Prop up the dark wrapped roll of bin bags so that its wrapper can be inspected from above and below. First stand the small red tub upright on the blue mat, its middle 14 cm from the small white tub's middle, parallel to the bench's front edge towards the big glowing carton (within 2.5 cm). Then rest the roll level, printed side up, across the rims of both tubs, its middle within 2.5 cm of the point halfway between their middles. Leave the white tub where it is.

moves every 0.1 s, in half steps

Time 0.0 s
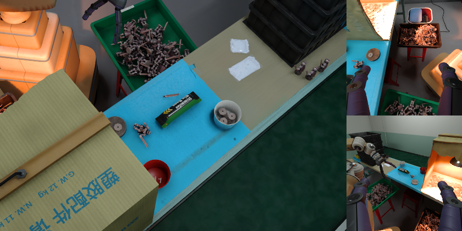C563 R363697452592529476473505404126t500426646i500574647e255707461 L463759456458573447427507568126t500575646i500426647e486705552

R498498503 L499496502t500499500i500501500
L507498488498500499500t500495500i500505500e517510487
L520500465495500494500i500505500e535522466
L536502440493500490500t500497500i500501500e547516443
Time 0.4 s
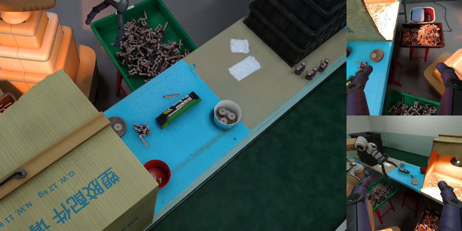C563 R363697452592530476473505404126t500426646i500574647e255707461 L466759450459573445427510568122t500570646i500431647e489707548

L548502421492500487500t500492502i500513503
L553504410491500486500t500499500i500501500
L553506407490498483500t500494502i500512503
L551504406490496483500t500503499i500497499
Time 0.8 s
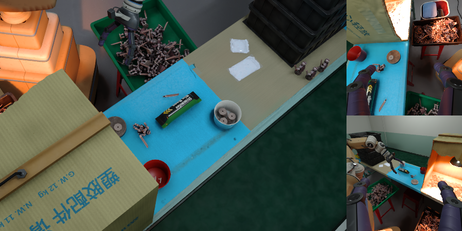C563 R363697452592530476473505404126t500426646i500574647e255707461 L478761431467574441429521567110t500565648i500438649e499708532

L551504403492494484500i500496498
L550506405492492487500
L549506402491488486500
L546506403491486486500
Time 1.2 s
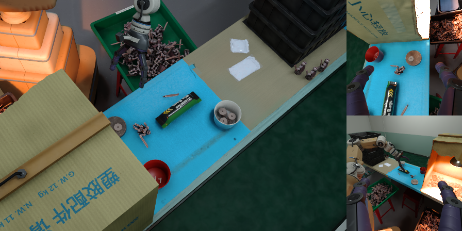C563 R363697452592530476473505404126t500426646i500574647e254707461 L489763410477573436427531561119t500568646i500433647e504712514

L545508401491484486500i500499500
L543510400490478490500
L544514399488474493500
L541518406487470501500
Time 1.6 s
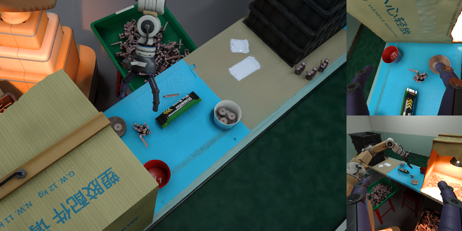C563 R363697451592530476473505404126t500426646i500574647e254707461 L498766389490569428421539548120t500569646i500432647e506727494

L535522414485468507500
L530518425485466511500
L524514441485466514500
L517512450487466515500
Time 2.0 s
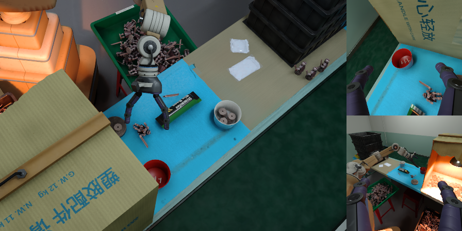C563 R363697452592530476473505404126t500426646i500574647e254707461 L505771374502562421409534525120t500569646i500432647e502740482

L510510460488466516500
L504506471489466519500
L501504478489466519500
L499504482490468517500
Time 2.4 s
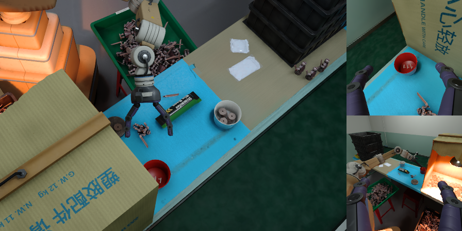C563 R363697452592530476473505404126t500426646i500574647e254707461 L506773367513557419402522500120t500569646i500432647e499746478

L495504484491468519500
L492500487494468518500e476534472
L490498490494468518500e469538465
L490498493495472516500e470536470
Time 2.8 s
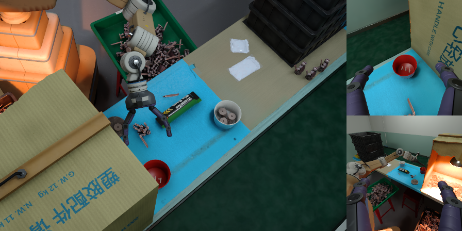C563 R363697452592530476473505404126t500426646i500574647e254707461 L505774364523556421403508477120t500569646i500432647e495752473

L491496496498476513500e471530472
L493496500497480510500e473524476
L494496501500486507500
L496496502499492504500
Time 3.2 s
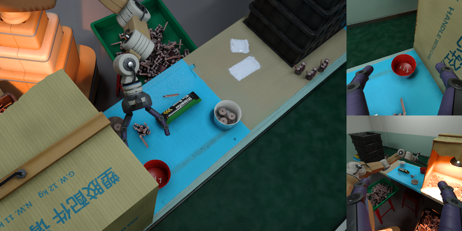C563 R363697452592530476473505404126t500426646i500574647e254707461 L504774363529558424406500465120t500569646i500432647e490757468

hold
hold
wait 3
L496492505
hold
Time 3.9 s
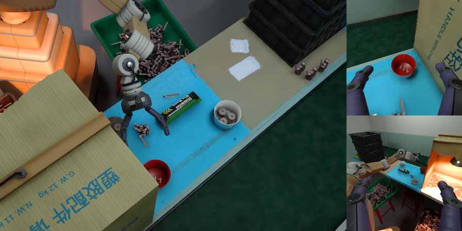C563 R363697452592530476473505404126t500426646i500574647e254707461 L504774363529557424407500464120t500569646i500432647e490757468

hold
hold
R498500503 L498498503e492510494
R499508502e502516497 L496506502e481532489
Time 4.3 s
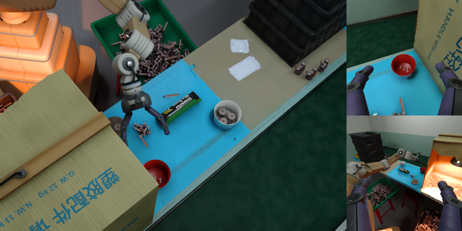C563 R363697452592530476473505404126t500426646i500574647e254707461 L504774363529557423407500464120t500569646i500432647e489758468

R497524500e502530494 L496524502e473558486
R497540500e500544493 L498540503e471574486
R496550502e499554492 L499550502e469580488
R498548503e500552493 L499548502e472576487
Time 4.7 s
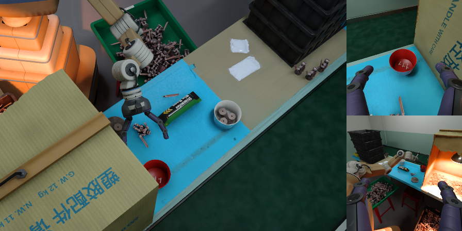C563 R363707451592530476473505404126t500426646i500574647e254715460 L504784363529558424407500464120t500569646i500432647e484772466

R498544503e500548493 L498544503e473570486
R499542504e502546494 L498540503501500498500e473566486
R499540504e502544494 L498538503e472562484
R498538503e502544494 L498536503e472562484
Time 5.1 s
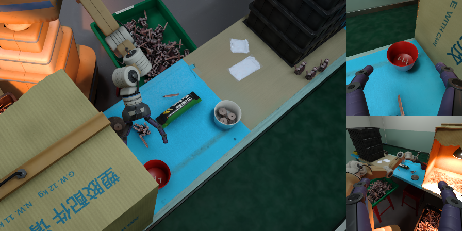C563 R363716451592530476473505404126t500426646i500574647e255724459 L504793363529558424406500465120t500569646i500432647e478786463

R498538503e503544492 L498536503e466566482
R499532504e503538492 L499526502e458564477
R498518506e504526495 L496512502e454550474
Le469526482
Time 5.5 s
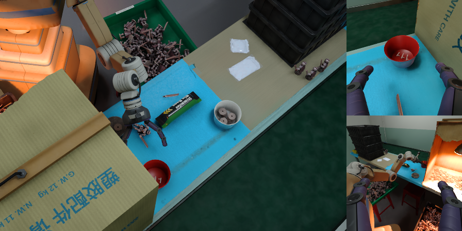C563 R363722451592530476473505404126t500426646i500574647e255731458 L504799363529558424406500465120t500569646i500432647e469799458

L498494503
R499496504
hold
hold
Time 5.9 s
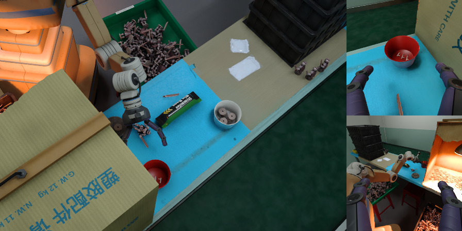C563 R363722452592530476473505404126t500426646i500574647e256731458 L504798363529558424407501464120t500569646i500432647e468800457

L507510488497500500500
L514524471
L522532459
L522532457
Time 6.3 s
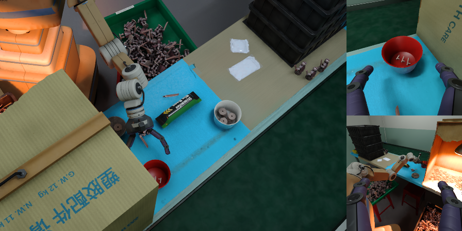C563 R363722452592530476473505404126t500426646i500574647e256731458 L507804356529557423407500464120t500569646i500432647e471798458

L521528461
L518520466
L514514468
L512512469t500495500i500505500
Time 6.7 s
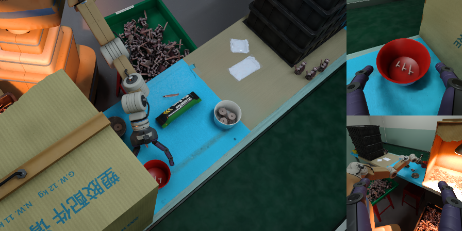C563 R363722452592530476473505404126t500426646i500574647e255731458 L511809348529557423407500464120t500569646i500432647e473793455

L512508474
L509502481t500496500i500505500
L504498491i500504501
L498498499500498500500t500490502i500517502
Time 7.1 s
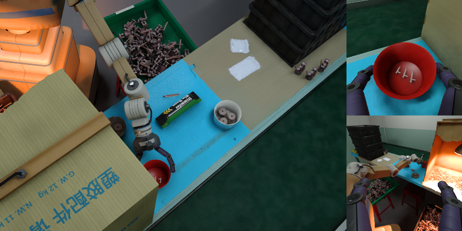C563 R363722452592530476473505404126t500426646i500574647e255731458 L513811344529557423407500464108t500563646i500439647e473788452

Lt500499501i500505501
Lt500491501i500515501
Lt500500498i500500498
Lt500492498i500506498
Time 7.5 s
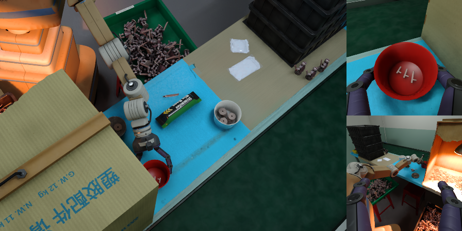C563 R363722452592530476473505404126t500426646i500574647e255731458 L513811344530557424407500464091t500557647i500449648e473789452

Lt500503499i500497499
Lt500500501i500504501
Lt500496501i500510501
Lt500488500i500516499
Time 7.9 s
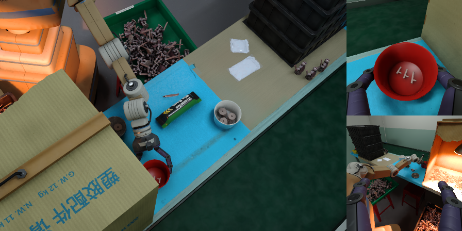C563 R363722452592530476473505404126t500426646i500574647e255731458 L513811344530557424407500464089t500556647i500450647e473789452

L499492504
L512476514500498500500i500515499
L526458526498494499500
L541446542498488499500
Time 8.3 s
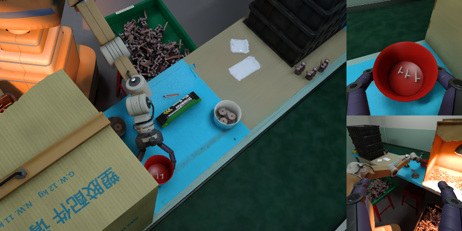C563 R363722452592530476473505404126t500426646i500574647e255731458 L517806348532557424408500461087t500554646i500451647e474788453

L553446556500482500500
L566460566500476500500
L570482571500470500500e528506530
L576492573500466500500e530506534
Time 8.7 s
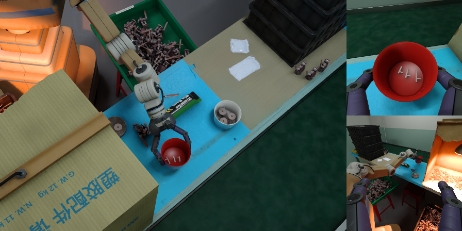C563 R363722452592530476473505404126t500426646i500574647e255731458 L531800361546557431417500444087t500554646i500451647e479790458

L572496570500466500500e526504532
L569504568500468500500
L564512564500472500500
L556520556501480498500
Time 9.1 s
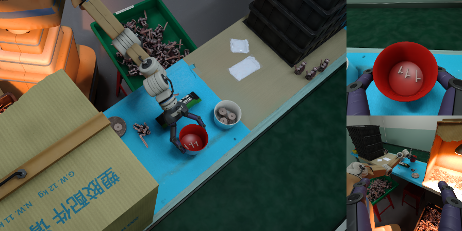C563 R363722452592530476473505404126t500426646i500574647e255731458 L547802375559557443431499428087t500554646i500451647e484792465

L541524542501486498500
L528522530
L519516521500494500500
L508506513
